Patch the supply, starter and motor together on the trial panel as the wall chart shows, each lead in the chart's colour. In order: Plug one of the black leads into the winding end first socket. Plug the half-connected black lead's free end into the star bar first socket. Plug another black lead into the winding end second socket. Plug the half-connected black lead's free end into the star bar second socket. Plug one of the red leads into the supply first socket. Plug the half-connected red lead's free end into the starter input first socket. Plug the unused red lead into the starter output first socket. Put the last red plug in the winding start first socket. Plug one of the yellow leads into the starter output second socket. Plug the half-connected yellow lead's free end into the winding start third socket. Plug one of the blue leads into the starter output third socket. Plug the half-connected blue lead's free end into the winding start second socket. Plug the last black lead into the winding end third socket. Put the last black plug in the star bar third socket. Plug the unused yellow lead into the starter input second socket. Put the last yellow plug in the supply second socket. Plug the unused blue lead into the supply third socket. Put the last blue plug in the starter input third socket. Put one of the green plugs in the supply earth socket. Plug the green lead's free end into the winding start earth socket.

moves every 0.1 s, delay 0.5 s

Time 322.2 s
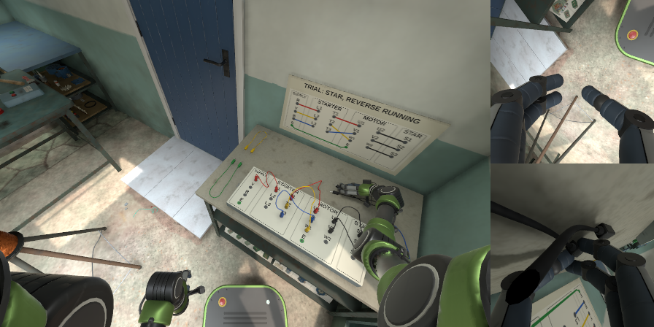C553 R624716377437561548424464446000t500494642i512514647m488497641e592643283 L446714272493590543516544411021t500520645i512481647m488481647e443634181 E500553

R500492500501499501500
R500481500502497501500
R502467502502496501500t500521489i500469484m500489494
R502460502501495499500t500515493i500473487m500493497
R500470500500499499500t500510496i500478490m500497499
R497485497499503499500t500507498i500481492m500500499
R496497496m500500499
Rm500499499
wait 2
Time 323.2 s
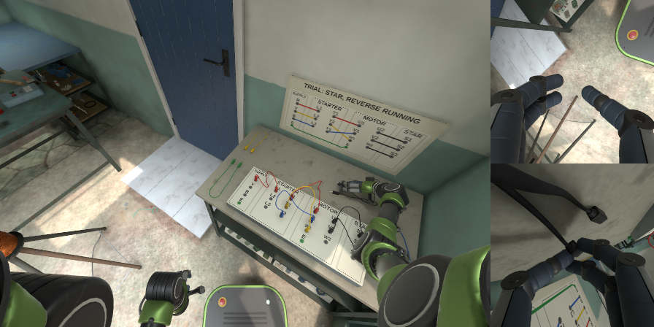C553 R625709378435560547426465443000t500493643i512513647m488498642e591643281 L446714272493590543516544411021t500520645i512481647m488481647e443634180 E500553

hold
hold
hold
R500499500
hold
